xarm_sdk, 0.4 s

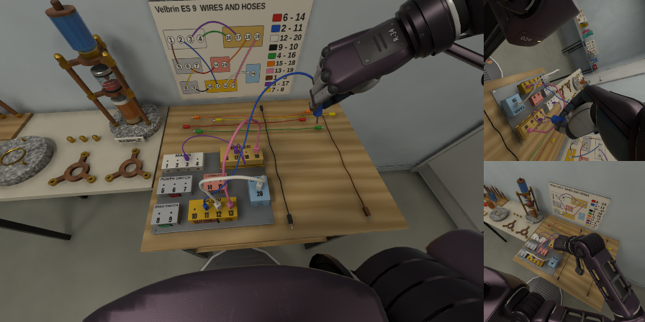R 338 -155 327, 36 7 -93, -20 98 0, 1, tips 12 30 104, 13 50 105, 5 38 53, -9 35 47, -18 35 43. Base. Head -5 57. Camera 119 -9 518, 54 -4 -84, -8 -100 0
arm.set_servo_cartesian([337.7, -154.5, 326.9, -180.0, 21.4, -168.6])
arm.set_gripper_position(7)
arm.move_thumb(12.4, 30.4, 104.2)
arm.move_index(13.1, 49.8, 105.0)
arm.move_middle(5.4, 37.6, 52.9)
arm.move_ring(-8.7, 35.2, 47.1)
arm.move_little(-18.3, 35.4, 42.6)
base.move(0.0, 0.0, 0.0)
head.move(-4.8, 57.3)

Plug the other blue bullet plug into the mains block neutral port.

arm.set_servo_cartesian([393.1, -69.4, 327.0, -179.9, 26.5, -174.6])
arm.set_gripper_position(0)
arm.move_thumb(13.9, 44.2, 98.7)
arm.move_index(15.2, 36.0, 99.9)
arm.move_middle(5.4, 37.6, 52.8)
arm.move_ring(-8.9, 35.3, 47.0)
arm.move_little(-17.8, 34.9, 43.0)
base.move(-0.2, 0.2, 0.0)
head.move(-4.9, 57.2)
